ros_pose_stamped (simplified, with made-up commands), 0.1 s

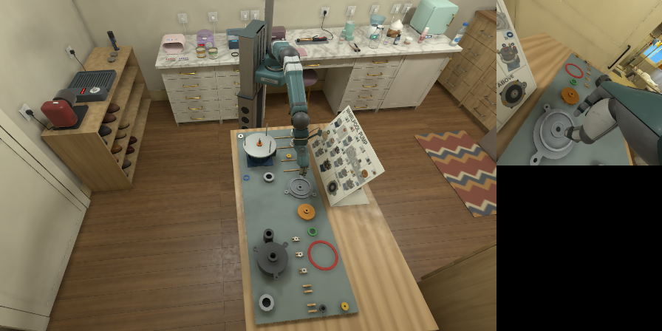R 429 -690 1015, 14 4 -99, 27 -96 0, 17, tips 15 21 125, 16 62 127, 6 44 74. Base. Camera 455 -1424 1921, -24 58 -78, 93 38 0
pose: {position: {x: 0.4293, y: -0.6901, z: 1.0151}, orientation: {x: -0.988, y: -0.136, z: -0.072, w: 0.011}}
gripper: {position: 0.0166}
thumb: {thumb_x: 0.0150, thumb_y: 0.0211, thumb_z: 0.1247}
index: {index_x: 0.0156, index_y: 0.0618, index_z: 0.1270}
middle: {middle_x: 0.0065, middle_y: 0.0437, middle_z: 0.0738}
base: {forward: 0.0000, left: 0.0000, turn_left: 0.000}

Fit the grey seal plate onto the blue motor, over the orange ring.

pose: {position: {x: 0.4284, y: -0.6962, z: 1.0000}, orientation: {x: -0.989, y: -0.124, z: -0.078, w: 0.012}}
gripper: {position: 0.0638}
thumb: {thumb_x: 0.0151, thumb_y: -0.0087, thumb_z: 0.1243}
index: {index_x: 0.0153, index_y: 0.1027, index_z: 0.1247}
middle: {middle_x: 0.0065, middle_y: 0.0437, middle_z: 0.0739}
base: {forward: 0.0001, left: 0.0000, turn_left: 0.000}
